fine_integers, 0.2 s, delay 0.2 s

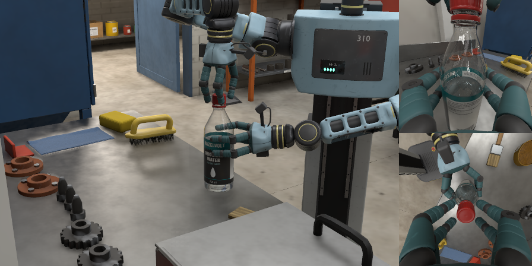R 427 -308 1126, 0 0 -100, 97 -24 0, 36, tips 19 -26 131, 19 27 131, -19 26 131, -19 -26 131. L 428 -308 1011, 7 -99 -11, -100 -7 1, 63, tips 19 36 131, 19 -43 131, -19 -44 131, -19 35 131. Camera 1670 -53 1497, -91 -22 -35, -24 97 0
42729,-30815,112637,24694,19380,35,3620,1871,-2589,13110,1857,2651,13106,-1857,2639,13107,-1857,-2563,13109,42768,-30778,101061,13431,-12468,11991,6275,1855,3620,13066,1857,-4275,13104,-1857,-4411,13129,-1857,3469,13102

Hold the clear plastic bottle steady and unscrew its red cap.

42944,-30666,112686,30801,6128,-14,2311,1871,-1821,12934,1857,1445,12828,-1857,1395,12835,-1857,-1371,12838,42741,-30803,101072,13432,-12473,11991,4818,1856,233,12118,1857,1012,11113,-1857,947,11152,-1857,-1580,10670
